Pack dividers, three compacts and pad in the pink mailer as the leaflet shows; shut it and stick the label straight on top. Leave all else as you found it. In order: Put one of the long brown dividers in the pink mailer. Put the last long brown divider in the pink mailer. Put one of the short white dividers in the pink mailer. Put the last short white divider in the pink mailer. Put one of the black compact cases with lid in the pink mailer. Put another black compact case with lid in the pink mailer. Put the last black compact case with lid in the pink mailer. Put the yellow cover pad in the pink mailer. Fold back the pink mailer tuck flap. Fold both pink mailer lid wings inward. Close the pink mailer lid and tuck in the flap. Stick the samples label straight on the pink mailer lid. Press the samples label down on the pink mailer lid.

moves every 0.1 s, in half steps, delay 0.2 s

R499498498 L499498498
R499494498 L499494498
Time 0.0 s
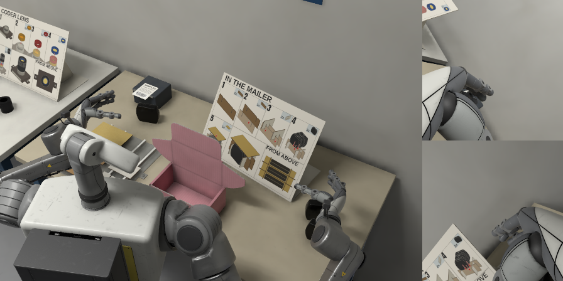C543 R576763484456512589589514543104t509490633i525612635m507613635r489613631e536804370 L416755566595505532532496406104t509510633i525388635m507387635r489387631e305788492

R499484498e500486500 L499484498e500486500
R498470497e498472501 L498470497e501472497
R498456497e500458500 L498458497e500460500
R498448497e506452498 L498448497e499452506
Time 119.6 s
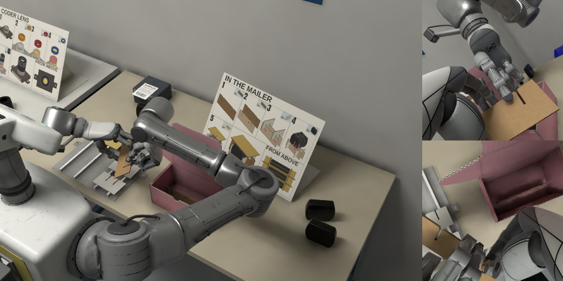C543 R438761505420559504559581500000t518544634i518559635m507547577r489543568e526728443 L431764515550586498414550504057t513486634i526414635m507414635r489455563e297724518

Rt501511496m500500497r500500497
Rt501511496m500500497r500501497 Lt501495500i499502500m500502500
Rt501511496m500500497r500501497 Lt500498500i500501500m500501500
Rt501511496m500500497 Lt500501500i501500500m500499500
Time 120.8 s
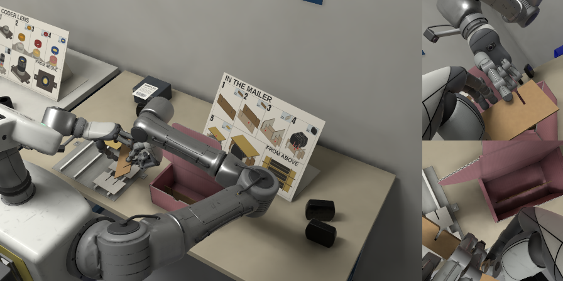C543 R438761505420559504559581500000t518545634i518559635m507548568r489547560e526728443 L431764515550586498414550504068t512492634i526407636m507408635r489456564e297724518

Rt501511496 Lm500499500
Rt501511496 L500496496r500500502
Rt501511496 L491480496
Rt501511496 L477466498501502502500
Rt501511496 L465474501502510511500
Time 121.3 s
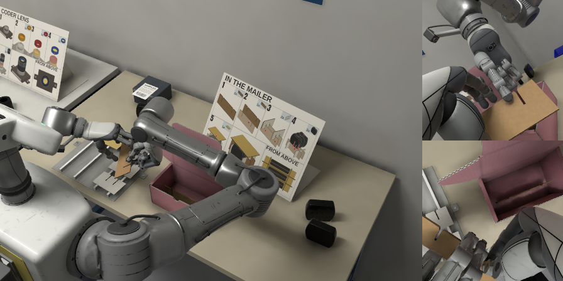C543 R438761505420559504559581500000t518545634i518559635m507548568r489547560e526728443 L431764515550586498414550504071t511493634i526405636m507406635r489457571e297724518

Rt501511496 L459494507504518517500
R508500497501496497500t501510496 L465516513504520517500
R513502499501492494500t501510496 L477532512502518515500
R515502498502492492500t501511496 L487540509502516515500
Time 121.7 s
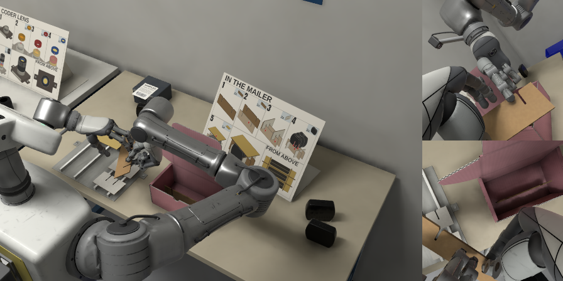C543 R438761505420559504559581500000t518545634i518559635m507548568r489547560e526728443 L424760516545589496411545510071t511493634i526405636m507405635r489457571e295706519

R514500496504492491500t501511497 L488542508502516515500
R518500495504488488500 L485546507505518518500
R532504494504480481500 L480562510506524525500e611416543
R543508494505474471500e506462506 L477578512508528528500e629432546
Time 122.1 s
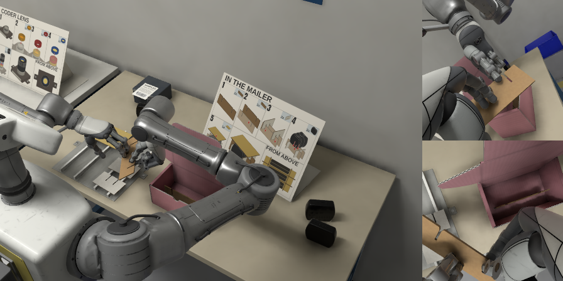C543 R441762505423563501563577504000t518544634i518559635m507548568r489547560e526726443 L420768518536593493409536522071t511493634i526405636m507405635r489457571e304687524

R553510494508468464500 L472590516510534531500e638454545
R558510494510464460500 L471592518513534532500e617490539
R561512492513462461500 L474582512513530527500e583520530
R560512490516462461500 L480562506510524520500e552528522
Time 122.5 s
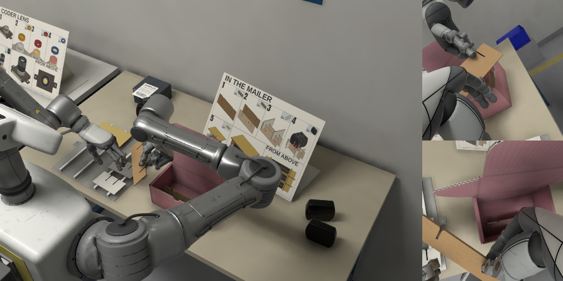C543 R449764504437577491574564520000t517544634i518559635m507548568r489547560e528719444 L414783522518598493411519541071t511493634i526405636m507405635r489457571e326674532

R561512487518462462500 L487534501506514513500e532520513
R561512487521462463500 Le520506506
R561514487522462464500
R562516486524462468500
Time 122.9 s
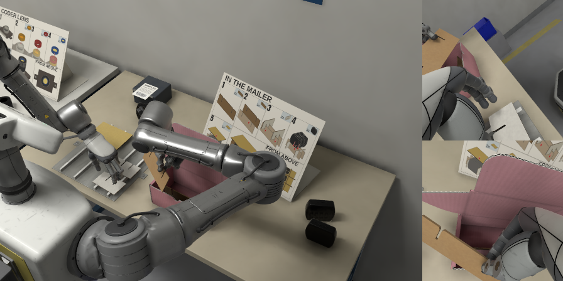C543 R463768503464592486580539547000t517544634i518559635m507548568r489547560e531714442 L409797525502600499418503557071t511493634i526405636m507405635r489457571e337678536

R562516486527462468500
R560516486528464470500
R548514486522470474500
R537510488516476480500
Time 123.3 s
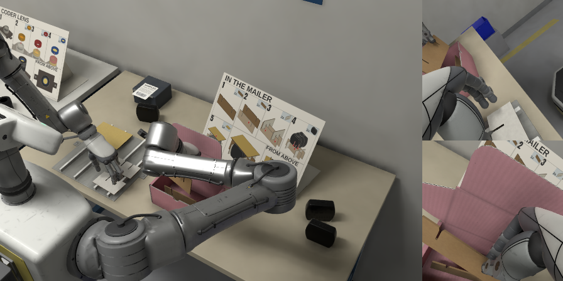C543 R478771501491599496569509572000t518544634i518559635m507548568r489547560e537713432 L409797525501600499418502557071t511493634i526405636m507405635r489457571e338677537

R522506493510486489500
R508504495505494497500
hold
R499498498
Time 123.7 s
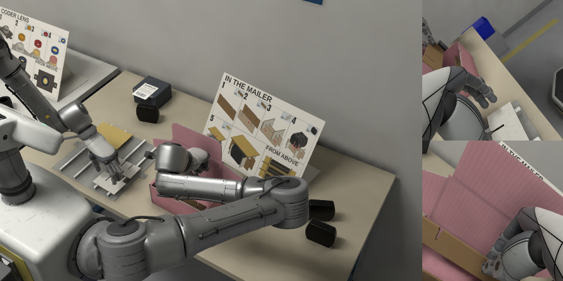C543 R486774500505600508555491583000t517544634i518559635m507548568r489547560e542715423 L409797525501600499418502557071t511493634i526405636m507405635r489457571e338677537

hold
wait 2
R500498500 L499498498
hold
hold
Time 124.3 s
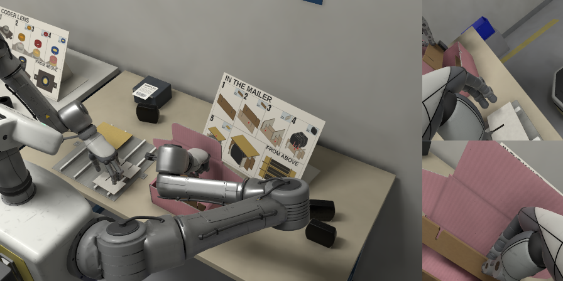C543 R487774500505600508554490583000t517544634i518559635m507548568r489547560e542715423 L409797525501600499418502557071t511493634i526405636m507405635r489457571e338677537

hold
R505522504499502503500e498506501
R511548510496502505500
R511564510494502506500
R509566506
